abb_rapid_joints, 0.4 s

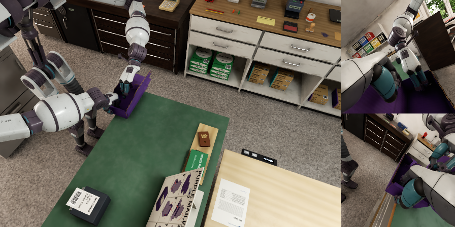R joints 79 55 -100 118 83 -42 -31, 462 -108 871, -1 -6 -100, 2 100 -6, 8, tips 22 46 151, 30 72 153, 6 75 153. L joints 66 48 -82 114 98 -22 -38, 527 -45 962, 5 -47 -88, -19 86 -47, 0, tips 30 -54 100, 26 -59 154, 8 -55 93. Torso joints 553. Base. Camera 1019 -703 1879, -19 56 -81, 93 36 3
T_ROB_R: MoveAbsJ [78.7,55.2,-99.8,118.0,83.2,-41.8,-31.5], vmax, fine, tool0;
T_ROB_R: g_MoveTo 7.7;
T_ROB_R: Set_thumb [21.6,45.6,151.1];
T_ROB_R: Set_index [29.8,72.3,153.0];
T_ROB_R: Set_middle [6.3,75.1,153.4];
T_ROB_L: MoveAbsJ [66.1,48.3,-82.1,113.6,98.2,-22.5,-37.6], vmax, fine, tool0;
T_ROB_L: g_MoveTo 0.0;
T_ROB_L: Set_thumb [30.0,-54.3,99.9];
T_ROB_L: Set_index [26.1,-59.5,153.6];
T_ROB_L: Set_middle [8.3,-54.5,93.3];
Set_torso [553.2];
Set_base [0.0,0.0,0.0];

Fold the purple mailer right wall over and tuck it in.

T_ROB_R: MoveAbsJ [78.7,55.1,-99.7,117.8,83.4,-41.8,-31.6], vmax, fine, tool0;
T_ROB_R: g_MoveTo 0.0;
T_ROB_R: Set_thumb [21.5,50.8,150.2];
T_ROB_R: Set_index [29.9,67.3,152.1];
T_ROB_R: Set_middle [6.3,73.2,152.8];
T_ROB_L: Set_thumb [29.4,-54.7,100.3];
T_ROB_L: Set_index [26.0,-59.3,153.9];
T_ROB_L: Set_middle [8.3,-54.5,93.2];
Set_base [0.2,0.1,0.0];
